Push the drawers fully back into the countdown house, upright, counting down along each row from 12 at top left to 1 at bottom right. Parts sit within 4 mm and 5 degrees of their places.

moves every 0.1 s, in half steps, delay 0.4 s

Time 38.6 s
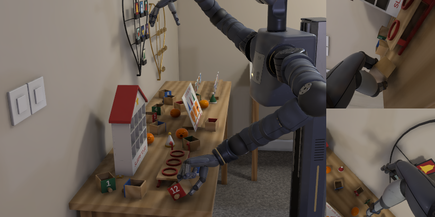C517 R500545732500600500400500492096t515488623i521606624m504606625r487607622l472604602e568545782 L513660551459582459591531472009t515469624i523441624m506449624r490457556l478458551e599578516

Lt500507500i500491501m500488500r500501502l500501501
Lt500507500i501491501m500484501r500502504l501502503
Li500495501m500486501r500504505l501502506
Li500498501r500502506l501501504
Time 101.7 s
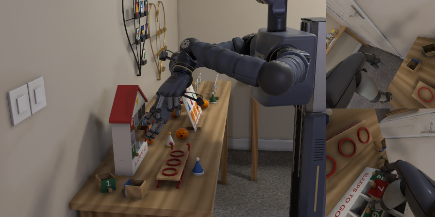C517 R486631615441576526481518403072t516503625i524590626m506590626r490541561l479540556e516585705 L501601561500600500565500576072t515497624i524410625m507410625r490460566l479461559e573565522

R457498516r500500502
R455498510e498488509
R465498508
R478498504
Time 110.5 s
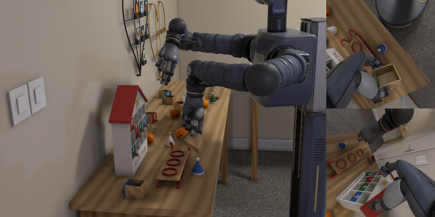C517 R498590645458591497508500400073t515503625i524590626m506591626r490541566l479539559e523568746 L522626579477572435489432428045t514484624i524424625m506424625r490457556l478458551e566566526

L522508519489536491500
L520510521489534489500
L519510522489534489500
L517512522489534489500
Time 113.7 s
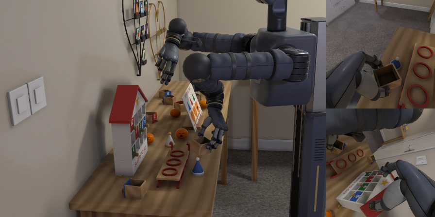C517 R498590646458591497508500400073t515503625i524590626m506591626r490541566l479539559e523568746 L534647617452587486450486585046t515484624i524424625m507424625r490457556l478458551e525568581

L500536500e500532500
L503520497500502500500e501522498
L501508498e500506500
hold
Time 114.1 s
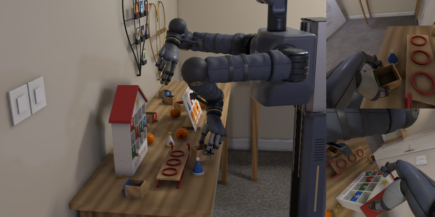C517 R498590646458591497508500400073t515503625i524590626m506591626r490541566l479539559e523568746 L534654618459590486464498593046t515484624i524424625m507424625r490457556l478458551e524572587

hold
hold
R499500527 Lt501486498i499507499m499506499
R497500557 Lt500495500i500502500m500502500
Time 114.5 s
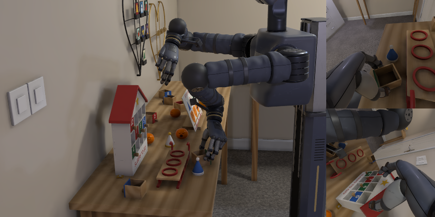C517 R498590645458591497508500400073t515503625i524590626m506591626r490541566l479539559e523568746 L534659618460591486467500594046t515484624i524424625m507424625r490457556l478458551e524577588

R494500585 L501498502t500501500i500499500m500499500
R492500598 Lt500502500i500498500m500498500
R494498585e550506567 L500498500t500503500i500497500m500497500
R496500561e538502546 L502494499t500504500i500496500m500496500
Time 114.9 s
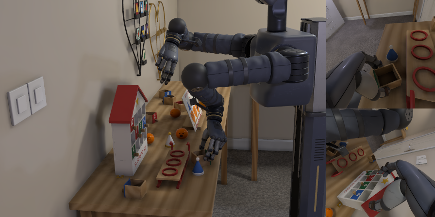C517 R497590649458590497508500400073t515503625i524590626m506591626r490541566l479539559e524568748 L534659618460591486466500594046t515484624i524424625m506424625r490457556l478458551e524577588

R498500530 L501478498503496503500t500511500i500488500m500489500r500501504l501502503
L499462498504490507500t500509500m500489500r500501503l500501503
L498460499508482514500r500502507l500501504
L496466501510476520500r500501504l500501502
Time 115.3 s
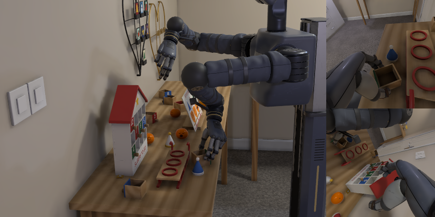C517 R496590668457590496508500400073t515503625i524590626m506591626r490541566l479539559e534571763 L534659618460591486467500594051t515487625i524421626m507421626r490457556l478458551e524576588

L497472503511472524500l501503504
L497476505513472523500r500500502l501501504
L499480504512472522500r500500502l501501504
R500500500 L499480502512470522500r500500502l500500502
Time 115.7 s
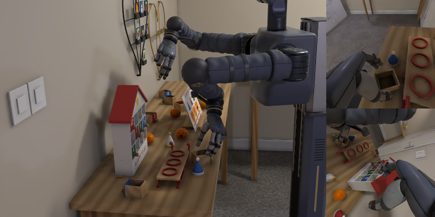C517 R496590670458590497508500400073t515503625i524590626m506591626r490541566l479539559e537571766 L533651618454588486458492590072t515496625i524410626m507410626r490459561l478459555e525572586

L498480501512470522500r500500502
L498480501510472522500r500500502
L498482499510472522500
L498482499512470522500
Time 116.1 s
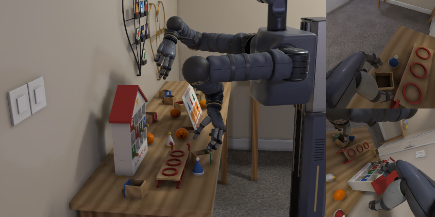C517 R496590670458591497508500400073t515503625i524590626m506591626r490541566l479539559e536571766 L532646619444581483444478580073t515497625i524410626m507410626r490459564l479461558e525570583

L497482497512470520500
L497482497510470520500
L496482495510470520500e503468497
L496482495512470520500e505460496
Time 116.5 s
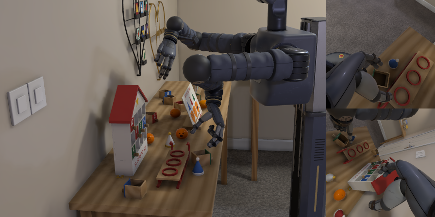C517 R496590670458591497508500400073t515503625i524590626m506591626r490541566l479539559e536571766 L531642618436573476433462563073t515497625i524410626m507410626r490460566l478461559e525569581

L496484495512470520500e506474492
L498486492510470520500
L498486492510470520500
L496486493511468518500
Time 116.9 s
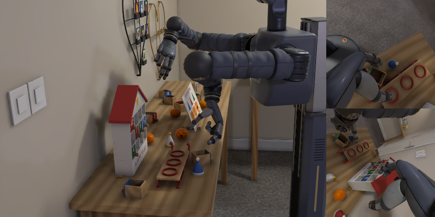C517 R496590670458591497508500400073t515503625i524590626m506591626r490541566l479539559e536571766 L531638617432565467428446543073t515497625i524410626m507410626r490459566l478461559e526565578

L495486491511468518500
L495488491509468518500
L495490491509470518500
L495490491511470518500
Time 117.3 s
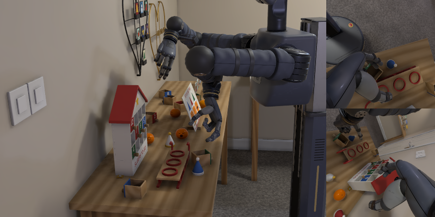C517 R496590670458591497508500400073t515503625i524590626m506591626r490541566l479539559e536572766 L530634615432557454430431519073t515497625i524410626m507410626r490459566l478461559e527561576

L495490489511468518500
L495492489509468518500
L493494490509468518500
L493494490511468518500
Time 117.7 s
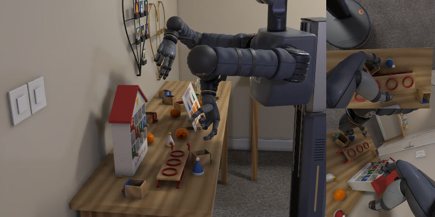C517 R496590670458591497508500400073t515503625i524590626m506591626r490541566l479539559e536572766 L529631613437552443438422497073t515497625i524410626m507410626r490459566l478461559e529560572

L493494490511468518500
L492496488509468518500
L492498488509468516500
L492498488511468516500
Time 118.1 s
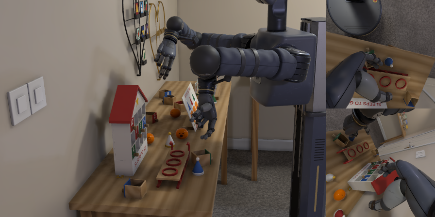C517 R496590670458591497508500400073t515503625i524590626m506591626r490541566l479539559e536572766 L528629610444549433451416479073t515497625i524410626m507410626r490459566l478461559e531559567

L490498488511468518500
L490500488509468518500
L490502488509468516500
L490502488511468516500e512496482
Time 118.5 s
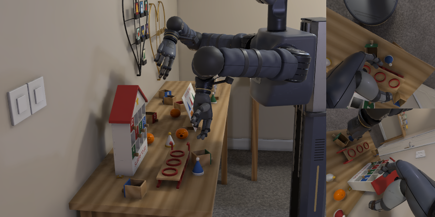C517 R496590670458591497508500400073t515503625i524590626m506591626r490541566l479539559e536572766 L527628607457548423472412461073t515497625i524410626m507410626r490459566l478461559e533559563

L488502487511468516500
L488502487510470514500
L494502493507482509500
L499502498501494504500
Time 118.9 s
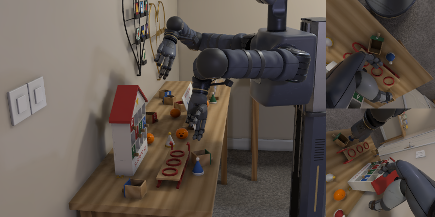C517 R496590670458591497508500400073t515503625i524590626m506591626r490541566l479539559e536572766 L525629604471549418494414450073t515497625i524410626m507410626r490459566l478461559e535560558

hold
hold
L495502495504486507500
L489504489510472512500
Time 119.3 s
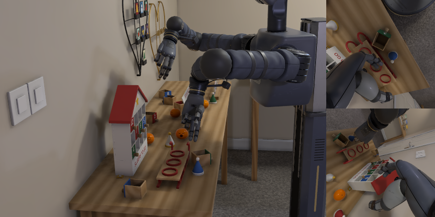C517 R496590670458591497508500400073t515503625i524590626m506591626r490541566l479539559e536572766 L524629602481552417511417445073t515497625i524410626m507410626r490459566l478461559e537560554

L486506485511468516500
L484506486511468516500
L484506488511466516500
L484506488511466516500
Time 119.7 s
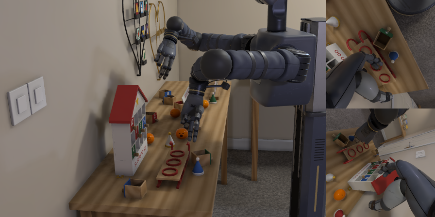C517 R496590670458591497508500400073t515503625i524590626m506591626r490541566l479539559e536572766 L523629602484552416515418445073t515497625i524410626m507410626r490459566l478461559e537560554

L484508486511468516500
L482508486511468516500
L480508487511468516500
L480510487511468516500
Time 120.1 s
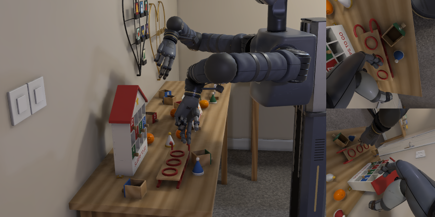C517 R496590670458591497508500400073t515503625i524590626m506591626r490541566l479539559e536572766 L520631599500559419541426446073t515497625i524410626m507410626r490459566l478461559e540562549

L481510484511468516500
L481510484511468516500e514504482
L477510486511468518500e512504484
L477510486511466516500e511508487
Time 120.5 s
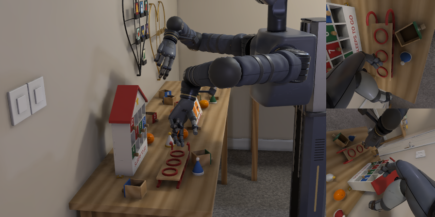C517 R496590670458591497508500400073t515503625i524590626m506591626r490541566l479539559e536572766 L516633596512566426562437453073t515497625i524410626m507410626r490459566l478461559e543565545

L477510486513468515500
L477510486511468516500
L477510484511468516500
L477510484511468516500
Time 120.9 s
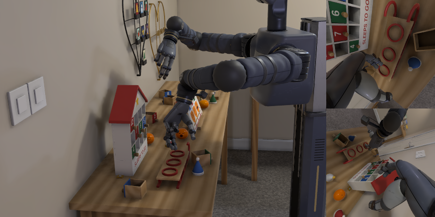C517 R496590670458590497508500400073t515503625i524590626m506591626r490541566l479539559e536571766 L512636593521574436579449466073t515497625i524410626m507410626r490459566l478461559e546566542

L476510482511468518500
L474510482511468518500
L474510482513468515500
L476510482513468515500
